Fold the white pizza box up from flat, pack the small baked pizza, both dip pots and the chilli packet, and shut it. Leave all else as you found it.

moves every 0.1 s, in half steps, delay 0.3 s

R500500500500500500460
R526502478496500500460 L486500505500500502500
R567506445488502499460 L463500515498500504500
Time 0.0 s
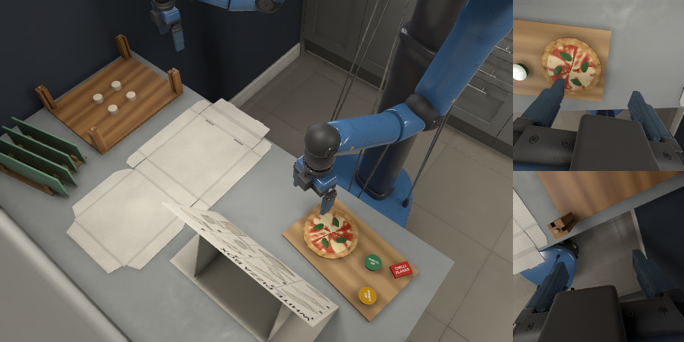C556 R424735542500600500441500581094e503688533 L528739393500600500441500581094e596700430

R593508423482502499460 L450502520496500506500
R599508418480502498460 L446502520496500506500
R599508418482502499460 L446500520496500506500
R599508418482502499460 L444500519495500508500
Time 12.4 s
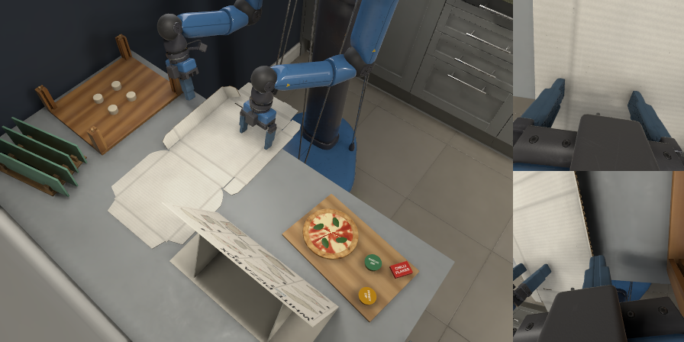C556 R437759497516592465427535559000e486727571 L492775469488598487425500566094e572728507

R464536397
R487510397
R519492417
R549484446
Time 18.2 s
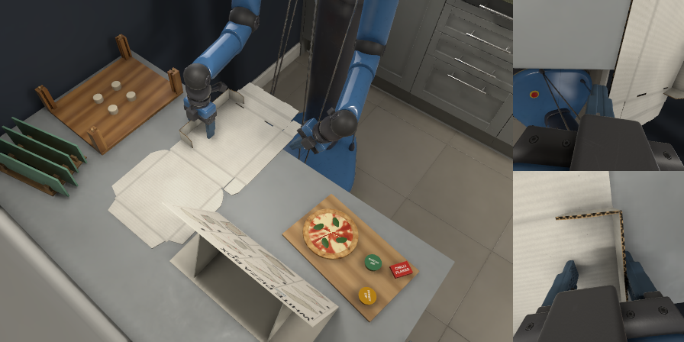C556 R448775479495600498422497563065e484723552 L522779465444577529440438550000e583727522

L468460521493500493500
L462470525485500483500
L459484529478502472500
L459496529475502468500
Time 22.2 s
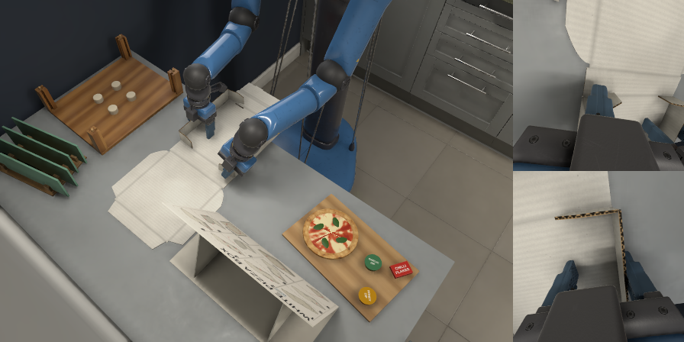C556 R448775479495600498423497563065e484723552 L470768432464593508428466561000e548718481

L534514505
L518510498
L506500499
L501468508500500500500
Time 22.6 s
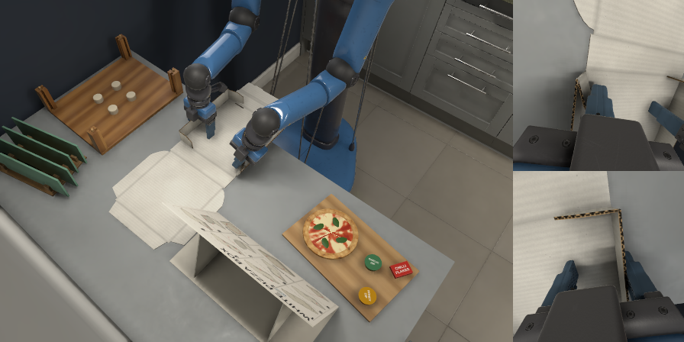C556 R448775479495600498422497563066e484723552 L479769440463593508428466561000e557724489

L508438523498500500540
L525440540492498499540
R496522500 L543460558486496499540
R483522485 L562480575478496498540
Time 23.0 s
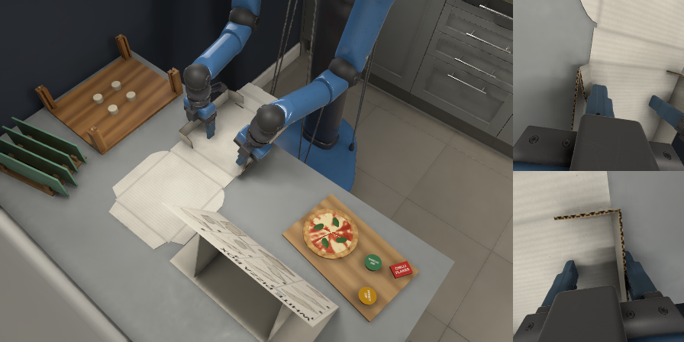C556 R448775479495600498422497563066e484723552 L481765442463593508428466561000e559724491

R467522465 L575494587472496498540
R458522454 L581502591470496498540
R456522452 L579504589470496498540
R454522452 L572516580472496498540
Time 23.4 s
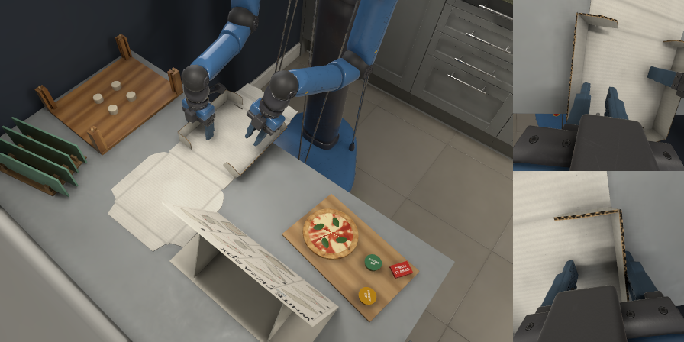C556 R447775476495600498422497563066e483723550 L492756456463593494427475563031e570728503

R455522456 L562530569476496498526
R463522465 L552550556482498497500
R472522476 L543562544486500497500
L530556531490500497500
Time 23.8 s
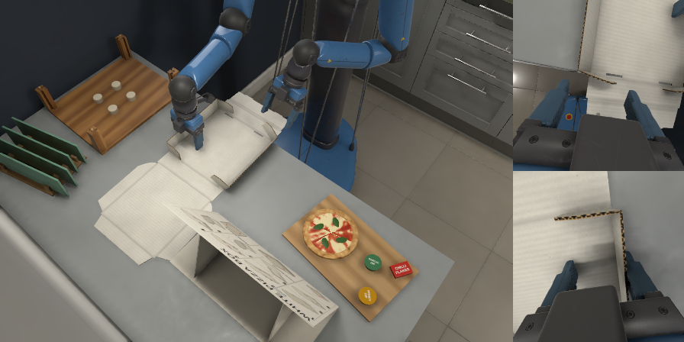C556 R439775466496600499422497562066e477717539 L510758476465590472424491564089e599725518

R492522499 L518540522494500498500
L507520511
L500508502500502498500
hold
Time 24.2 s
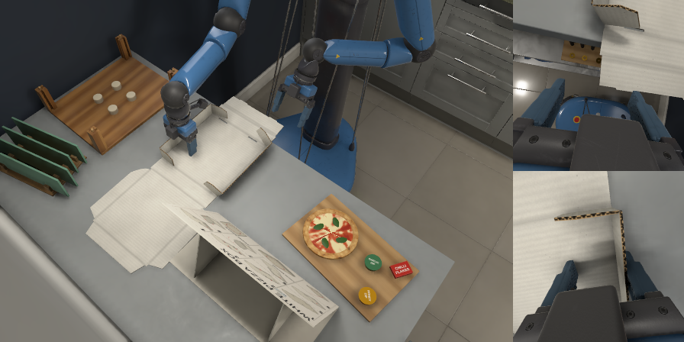C556 R435775462496600499422497562066e473712533 L519769485467587462423499564093e617720513

hold
hold
hold
R494522503 L496500498
hold
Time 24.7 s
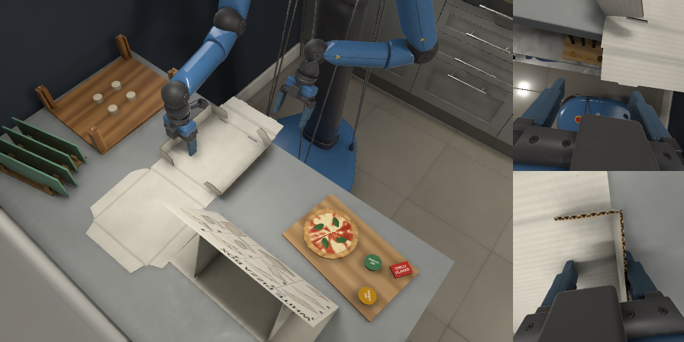C556 R435775462495600498422497562066e473713533 L520771486468587462424500565093e618719511

hold
L496502498
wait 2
L498530500500498500500
L498556500500496500500
L493550493
L485526485498500502500
L482494480499504508500
